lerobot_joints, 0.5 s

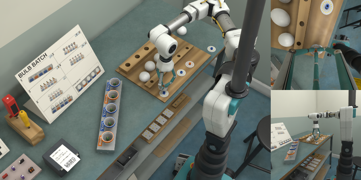R joints 95 48 -93 125 -91 88 98, 375 -119 55, -1 0 -100, -93 36 1, 9, tips 0 -11 199, 9 6 199, -8 6 200. Torso joints 294. Base. Camera -160 900 1488, 35 -50 -79, -82 -57 0
{"j1.pos": 95.3, "j2.pos": 48.3, "j3.pos": -93.1, "j4.pos": 124.8, "j5.pos": -91.0, "j6.pos": 87.9, "j7.pos": 97.6, "grip.pos": 5, "thumb_x.pos": 0.0, "thumb_y.pos": -11.0, "thumb_z.pos": 199.2, "index_x.pos": 8.9, "index_y.pos": 5.8, "index_z.pos": 199.5, "middle_x.pos": -8.3, "middle_y.pos": 6.4, "middle_z.pos": 199.6, "t1.pos": 294.3, "forward.pos": 0.0, "left.pos": 0.0, "turn_left.pos": 0.0}

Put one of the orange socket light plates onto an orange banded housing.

{"j1.pos": 96.0, "j2.pos": 25.5, "j3.pos": -90.8, "j4.pos": 113.2, "j5.pos": -89.0, "j6.pos": 89.6, "j7.pos": 100.6, "grip.pos": 0, "thumb_x.pos": 0.0, "thumb_y.pos": -4.0, "thumb_z.pos": 197.2, "index_x.pos": 0.9, "index_y.pos": -1.2, "index_z.pos": 195.5, "middle_x.pos": -0.4, "middle_y.pos": 0.3, "middle_z.pos": 196.4, "t1.pos": 294.4, "forward.pos": 0.0, "left.pos": -0.1, "turn_left.pos": 0.0}
